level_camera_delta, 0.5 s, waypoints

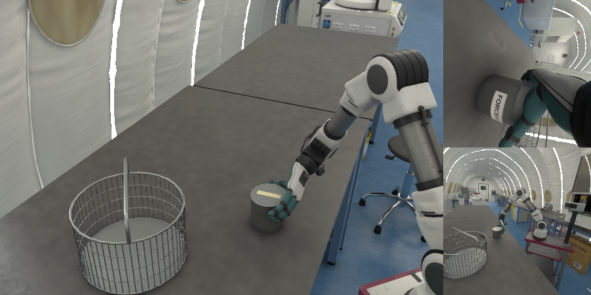R 146 755 956, -84 54 2, 3 8 -100, 96, tips 16 -29 113, 21 122 113, 4 123 115, -12 123 111. Camera 831, 0 51 86, 100 -1 0

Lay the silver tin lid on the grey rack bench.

R499483500491505465500t500500500i500501499m500501500r500500500
